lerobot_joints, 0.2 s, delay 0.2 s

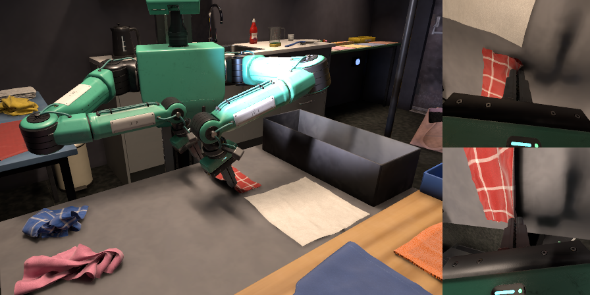R joints 78 29 -90 132 82 -69 81, 330 17 45, -15 38 -91, 33 -85 -41, 2. L joints 98 17 -108 97 99 -97 98, 522 84 45, -14 37 -92, 32 -86 -40, 2. Torso joints 455. Base. Camera 1364 -139 534, -90 20 -40, 23 97 -2
{"right_j1.pos": 78.1, "right_j2.pos": 29.1, "right_j3.pos": -89.6, "right_j4.pos": 132.5, "right_j5.pos": 82.1, "right_j6.pos": -69.1, "right_j7.pos": 81.5, "right_grip.pos": 2, "left_j1.pos": 97.6, "left_j2.pos": 17.2, "left_j3.pos": -108.0, "left_j4.pos": 97.3, "left_j5.pos": 98.8, "left_j6.pos": -96.7, "left_j7.pos": 98.4, "left_grip.pos": 2, "t1.pos": 455.1, "forward.pos": 0.0, "left.pos": 0.0, "turn_left.pos": 0.0}

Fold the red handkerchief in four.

{"right_j1.pos": 74.9, "right_j2.pos": 35.9, "right_j3.pos": -89.6, "right_j4.pos": 132.6, "right_j5.pos": 82.7, "right_j6.pos": -65.4, "right_j7.pos": 74.1, "right_grip.pos": 5, "left_j1.pos": 95.5, "left_j2.pos": 11.2, "left_j3.pos": -108.8, "left_j4.pos": 90.3, "left_j5.pos": 99.2, "left_j6.pos": -98.8, "left_j7.pos": 97.6, "left_grip.pos": 5, "t1.pos": 455.1, "forward.pos": 0.0, "left.pos": -0.1, "turn_left.pos": 0.0}
